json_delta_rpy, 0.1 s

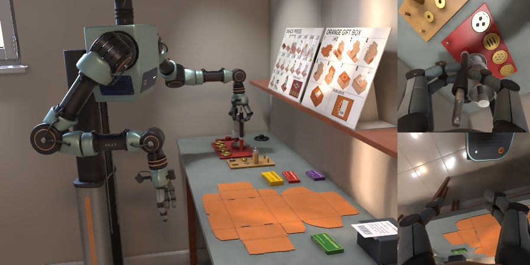R 216 -249 81, 14 0 -99, 0 100 0, 74, tips 0 -46 145, 12 45 147, -12 45 147. L 437 606 166, 5 -3 -100, -90 44 -6, 9, tips 0 14 129, 12 -13 131, -12 -12 131. Base. Camera 476 -1435 645, -12 96 -25, 99 12 -4

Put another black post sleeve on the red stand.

{"left": {"grip": 0.10, "thumb": {"thumb_x": 0.0, "thumb_y": 1.2, "thumb_z": 0.1}, "index": {"index_x": 0.0, "index_y": -1.0, "index_z": 0.0}, "middle": {"middle_x": 0.0, "middle_y": -1.0, "middle_z": 0.0}}}
